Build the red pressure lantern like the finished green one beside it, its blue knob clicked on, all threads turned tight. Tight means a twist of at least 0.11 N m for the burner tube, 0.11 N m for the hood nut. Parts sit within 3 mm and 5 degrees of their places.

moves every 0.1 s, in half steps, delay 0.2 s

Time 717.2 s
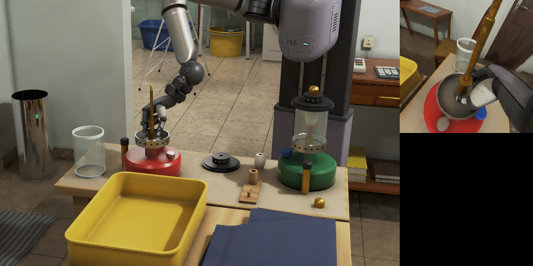C522 R470649625492584446406512532009t510523604i518550605m505538552r491537547e484558692

R501500499501498501500t499497500i499503500
Rt500496500i500504500
Rt502495500i499509499m500499504r500499504
R503498500500500500500t502497500i498507499m500500505r500497505
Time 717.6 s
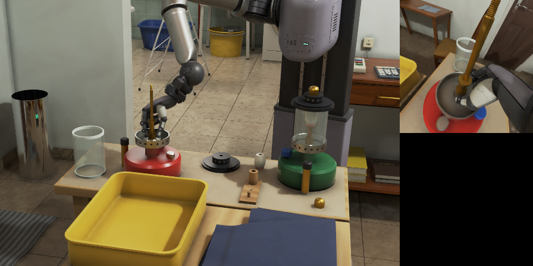C522 R470649625492584446406512532013t510520604i515553606m505538552r491537547e484558692

Rt502500501m500500505r500498505
R503494503t502498500i499505500m500500505r500499505
R503480511t501494500i499507500m500499504
R507464522m500499504r500500503
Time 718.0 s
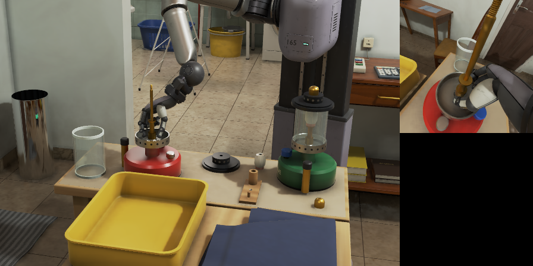C522 R470649624492584447406511531020t511517604i513561605m505538558r491534552e484558692

R523448534499496501500t500496500
R546444542496490502500
R581458536492482503500
R613482527487474505500e495500520
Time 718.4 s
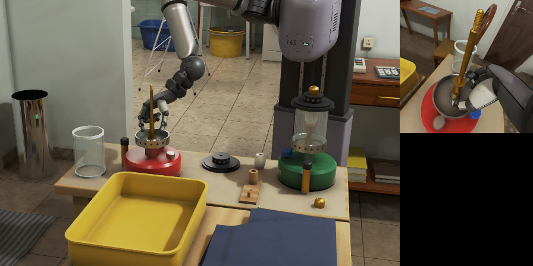C522 R472644628493584446405511530028t512511604i512567605m505537562r491534555e483554699

R634506519486468506500e497516489
R642522516485466505500
R641538514485464505500
R638552515485464505500
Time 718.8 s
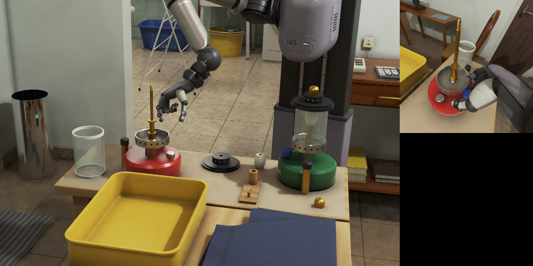C522 R489641633498580441402510516029t512511604i512567605m505537562r491534555e483555699

R635562518485464505500
R634566519483464504500
R634566525483464504500
R634564528483466504500
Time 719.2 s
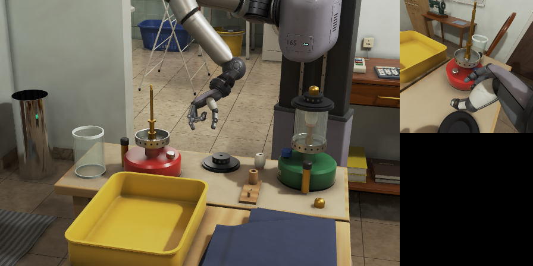C522 R508648635506576435400507499029t512511604i512567605m505537562r491534555e484562688

R630560529483466504500
R622556530485468505500
R603546526486472504500
R579534520490480502500
